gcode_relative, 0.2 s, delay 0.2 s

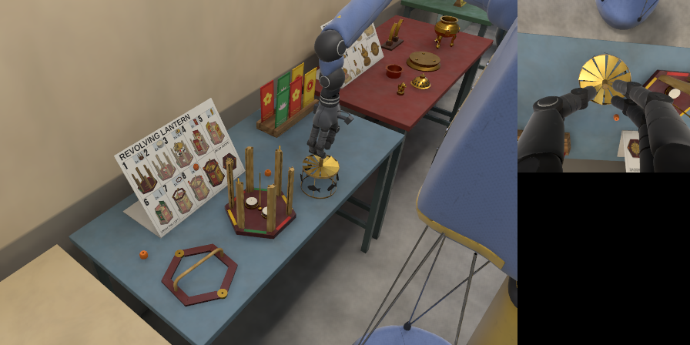R 571 -153 175, 0 0 -100, -1 100 0, 26, tips 0 -24 176, 15 24 178, -15 24 178. Base. Camera -2 899 1078, 48 -59 -65, -78 -63 0

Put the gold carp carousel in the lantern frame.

G91 G1 X0.2 Y0.4 Z0.0 A0.0 B0.0 C0.0 S26.5
M100 (thumb) 0.0 -2.6 0.6
M100 (index) 0.0 2.0 1.5
M100 (middle) 0.0 2.0 1.5
